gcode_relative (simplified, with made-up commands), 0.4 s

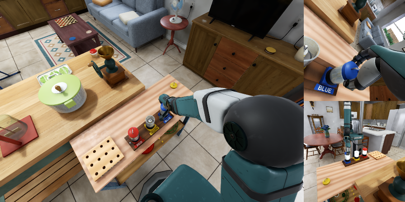R 300 476 139, 18 -1 -98, 25 97 3, 49, tips 14 15 124, 24 79 126, 7 79 125. Base. Head 50 57. Camera -15 227 805, 35 42 -84, 77 -64 0

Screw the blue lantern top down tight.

G91 G1 X1.5 Y-1.2 Z-0.3 A9.8 B27.7 C-34.0 S35.1
M100 (thumb) 0.1 -7.9 1.2
M100 (index) 0.7 4.2 0.2
M100 (middle) 0.0 4.2 0.9
